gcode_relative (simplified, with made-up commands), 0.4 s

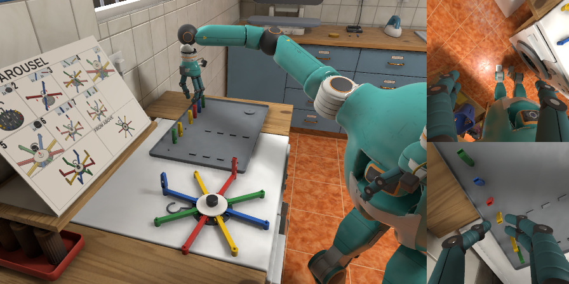R 328 -700 115, -1 1 -100, -29 96 1, 23, tips 0 -20 146, 12 20 147, -12 19 146. L 346 136 206, 0 0 -100, 0 -100 0, 126, tips 0 75 145, 12 -74 147, -12 -74 147. Base. Camera 807 272 589, -43 -73 -54, -86 51 -1

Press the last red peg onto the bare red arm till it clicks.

T1 G91 G1 X-15.3 Y-19.3 Z-26.4 A-0.4 B-0.3 C-3.3 S21.9
